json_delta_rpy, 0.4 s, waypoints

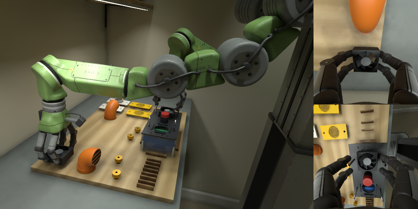R 354 -64 150, 9 -10 -99, -100 2 -9, 68, tips 18 -42 146, 18 42 147, -18 43 146, -18 -42 147. L 639 256 57, 0 -1 -100, 1 100 -1, 55, tips 18 36 146, 18 -35 146, -18 -35 146, -18 35 146. Base. Camera 277 735 473, 14 -91 -39, -98 -19 10

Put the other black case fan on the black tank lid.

{"right": {"position": {"x": 44.7, "y": -31.8, "z": 26.7}, "rotation": {"roll": 3.6, "pitch": 0.0, "yaw": -27.0}, "grip": 0.55, "thumb": {"thumb_x": 0.0, "thumb_y": -0.5, "thumb_z": 0.0}, "index": {"index_x": 0.0, "index_y": 0.6, "index_z": 0.0}, "middle": {"middle_x": 0.0, "middle_y": 0.1, "middle_z": -0.1}, "ring": {"ring_x": 0.0, "ring_y": -0.4, "ring_z": 0.0}}, "left": {"position": {"x": -84.6, "y": -57.9, "z": 80.3}, "rotation": {"roll": 0.2, "pitch": 0.4, "yaw": -26.4}, "grip": 0.32, "thumb": {"thumb_x": 0.0, "thumb_y": -12.9, "thumb_z": -2.6}, "index": {"index_x": 0.0, "index_y": 19.0, "index_z": -4.5}, "middle": {"middle_x": 0.0, "middle_y": 19.0, "middle_z": -4.4}, "ring": {"ring_x": 0.0, "ring_y": -19.1, "ring_z": -4.5}}, "base": {"forward": 0.1, "left": 0.0, "turn_left": 0.0}}
